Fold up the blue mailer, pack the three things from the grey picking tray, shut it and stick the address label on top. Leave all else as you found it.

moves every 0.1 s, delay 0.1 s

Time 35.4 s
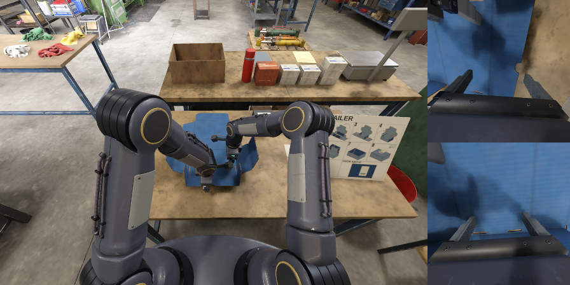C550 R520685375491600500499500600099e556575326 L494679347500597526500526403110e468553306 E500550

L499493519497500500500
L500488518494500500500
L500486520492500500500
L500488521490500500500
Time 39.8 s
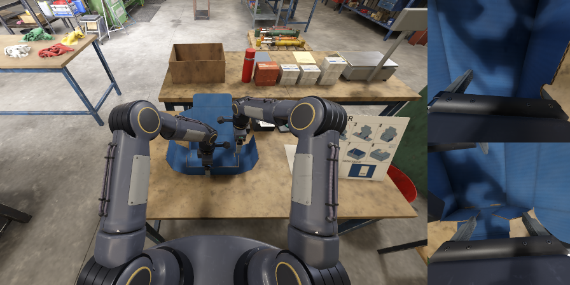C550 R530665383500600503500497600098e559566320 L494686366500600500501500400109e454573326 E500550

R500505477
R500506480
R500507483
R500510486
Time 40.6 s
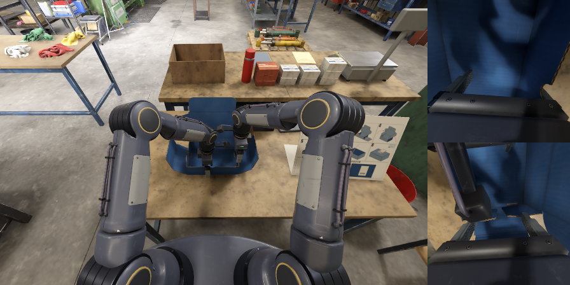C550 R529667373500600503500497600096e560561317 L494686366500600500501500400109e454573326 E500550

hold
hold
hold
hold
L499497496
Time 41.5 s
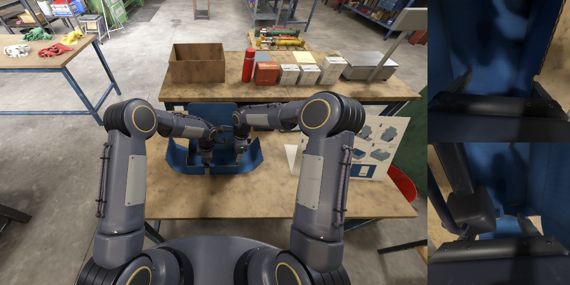C550 R529667371499600501500499600082e560562316 L493675365500600496500496400110e450566321 E500550

L487452501499486498488
L480467502500476496500
L473480504500467494491
L471488505500462493500
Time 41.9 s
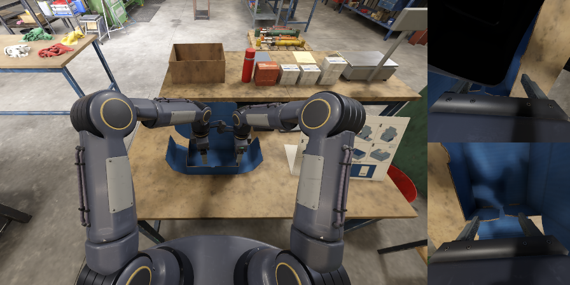C550 R529667371499600501500499600082e560562316 L485657366507600497531495405088e443558313 E500550

L469489505500459493491
L469490505500459493500
L469490505500461494491
L469490506500461494500
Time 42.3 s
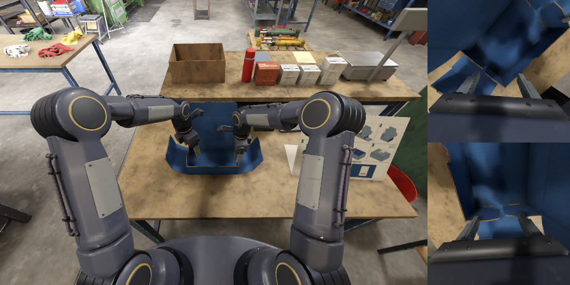C550 R529667371500600501500499600082e560562316 L472653369516599504578490438070e435552306 E500550

L469490506500461493492
L467492507501463492500
L464494508502466491494
L461498509505474489500
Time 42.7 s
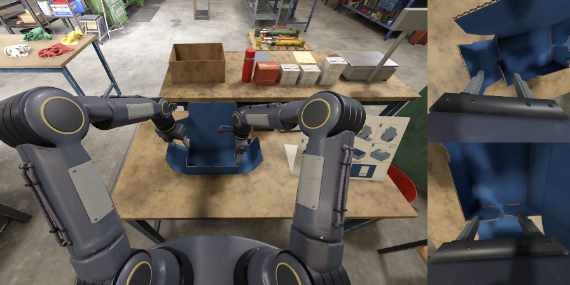C550 R529667371500600501500499600082e560562316 L460650372521597514596482480057e429549300 E500550

L456502510509480488495
L455508511511488487500
L458514511513493487500
L471526509511496489500
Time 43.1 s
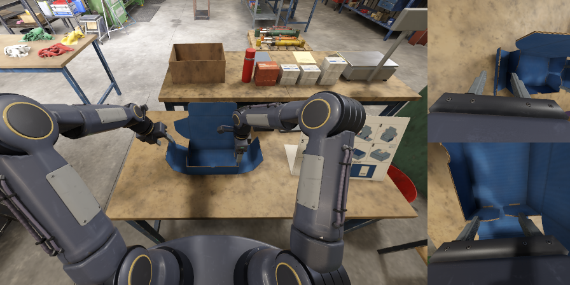C550 R529667371500600501500499600082e560562316 L442652376533589532594465501051e414553296 E500550

L488535505507498492500
L504544502503499494500
L514545500502500496505
L526527500
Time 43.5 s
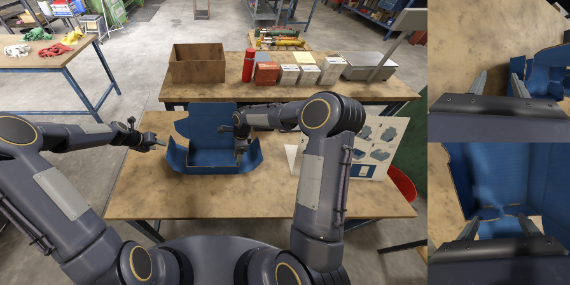C550 R530667371500600500500500600082e561562316 L440669378542581541589454501051e403565302 E500550

L533505500500500500514
L536488500500500504500
L537486499500500507521
L536489499499500510500
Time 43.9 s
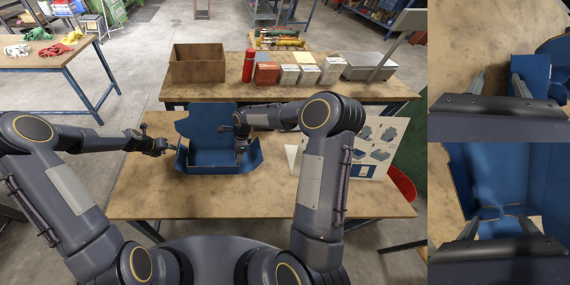C550 R530667371500600500500500600082e561562317 L453668379539582542590457500072e413561305 E500550

L535492499499500511503
L535496499499501512500
L532500499500500513495
L527504499500500514500
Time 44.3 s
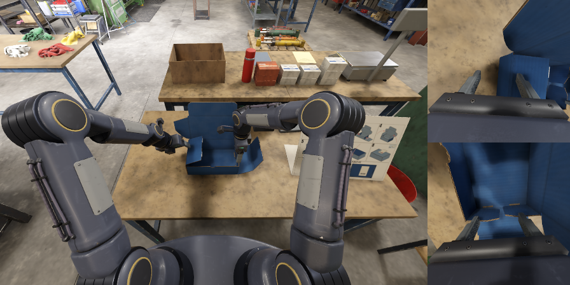C550 R530667371500600500500500600082e561562317 L465666379527587541595470501074e437553308 E500550

L521508498499500514481
L513512499499501512500
L507516499500501512481
L501520500500500511500
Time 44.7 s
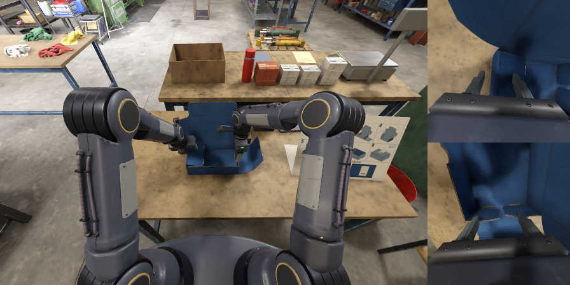C550 R529667371500600500500500600082e560562317 L472671379510591541599489500047e459554309 E500550

L498523500500500510496
L495526499500499508500
L495523499500500504472
L495514499
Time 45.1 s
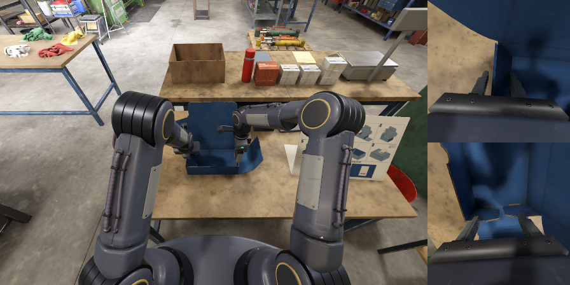C550 R529667371499600500500500600082e560562316 L472680379501591541600499500030e470560313 E500550

L494505499500500501471
L496500499
L500497499
hold
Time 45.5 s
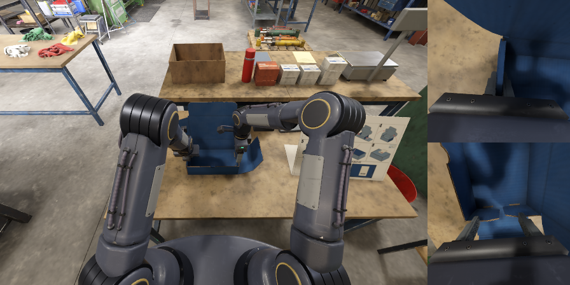C550 R529667371500600500500500600082e560562316 L470681379500591541600500500009e470561313 E500550

hold
hold
hold
hold
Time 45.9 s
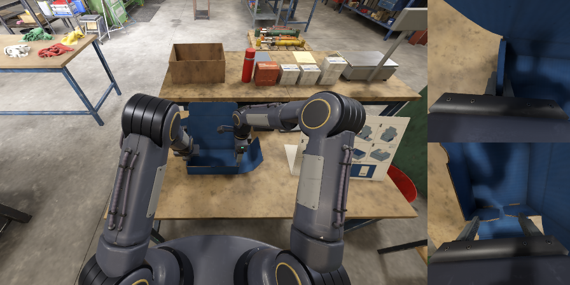C550 R530667371500600500500500600082e560562316 L470681378499591541600501500009e470560313 E500550

hold
hold
R503488498500504500500
R507471498499510501495
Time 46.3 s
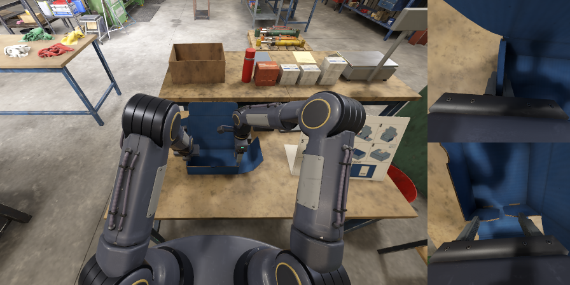C551 R530666371500600500502500600083e561561315 L470681378499591541600501500009e470560313 E500550

R511469500500521504500
R513482499500531506491
R514491500499538507500
R513493501499539508496
